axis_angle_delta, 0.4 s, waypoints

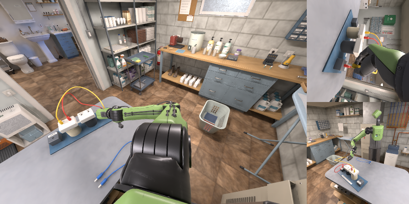R 496 -465 144, 40 -72 -56, 88 47 3, 9, tips 14 35 124, 23 59 125, 6 59 125, -10 43 56. Base. Head -77 44. Camera 68 -81 696, 16 -70 -69, -98 -22 0

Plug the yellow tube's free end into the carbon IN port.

position: 7.7 2.9 4.4; rotation: -0.26 -0.65 0.71 25.2; gripper: 0.0; thumb: 0.4 2.7 -1.2; index: -0.1 -1.4 -0.6; middle: -0.1 -1.4 -0.7; ring: 0.0 -0.1 0.1
